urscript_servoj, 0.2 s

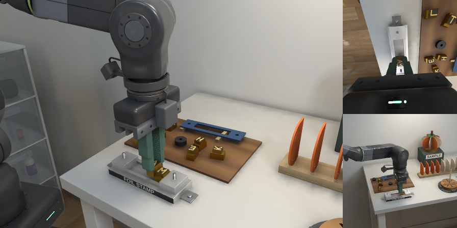R joints -4 22 79 0 79 23, 523 -36 849, 0 0 -100, 33 94 0, 17. Torso joints 196. Camera 688 -443 1144, -27 86 -43, 96 28 -4
servoj([-0.0632, 0.3868, 1.3836, 0.0018, 1.3719, 0.4004])
rq_move(216)
set_torso([0.196])

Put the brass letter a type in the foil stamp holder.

servoj([-0.0632, 0.3915, 1.3966, 0.0018, 1.3544, 0.4002])
rq_move(255)
